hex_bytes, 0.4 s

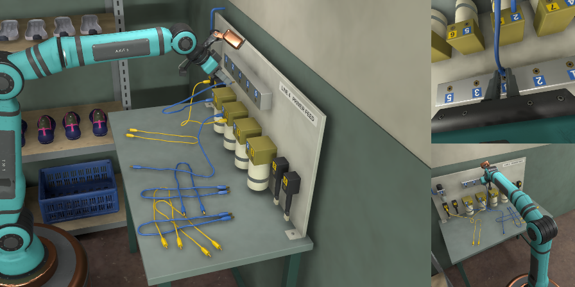R 54 668 1473, 66 72 22, -31 -1 95, 11. Camera 983, 1 53 85, 100 -2 0

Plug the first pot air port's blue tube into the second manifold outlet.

7E47F8816800800800FF7
